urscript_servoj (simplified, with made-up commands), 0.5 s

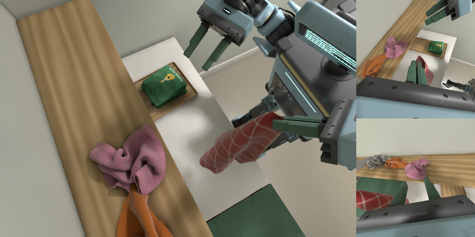R joints 146 38 -70 101 -96 81 46, 509 -121 667, 80 34 -50, 39 -92 0, 44. L joints 137 28 -47 87 -81 98 -4, 444 90 693, 46 -59 -67, -89 -34 -31, 2. Torso joints 452. Base. Camera 670 116 1044, -15 -31 -94, -91 42 0
right: servoj([2.5450, 0.6682, -1.2267, 1.7544, -1.6837, 1.4125, 0.8037])
right: rq_move(154)
left: servoj([2.3939, 0.4854, -0.8144, 1.5269, -1.4066, 1.7084, -0.0670])
left: rq_move(251)
set_torso([0.452])
set_base([0.000, 0.000, 0.0000])

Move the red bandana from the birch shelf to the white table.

right: servoj([2.3386, 0.9578, -1.2264, 2.0064, -1.6618, 1.2046, 0.6641])
left: servoj([2.3955, 0.4850, -0.8139, 1.5255, -1.4055, 1.7096, -0.0676])
left: rq_move(255)
